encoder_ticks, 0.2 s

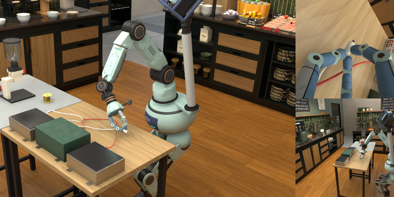R joints -10 22 118 -113 -50 105, 374 261 855, -8 73 -68, 87 38 31, 10, tips 0 -7 146, 18 10 147, -6 10 145. Torso joints 166. Base. Camera 1229 1795 1796, -50 -77 -40, -85 53 4
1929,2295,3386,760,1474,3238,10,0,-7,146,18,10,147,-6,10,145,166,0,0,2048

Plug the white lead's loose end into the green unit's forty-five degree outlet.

1931,2273,3430,881,1536,3224,0,0,0,141,18,10,147,1,0,140,166,0,0,2048
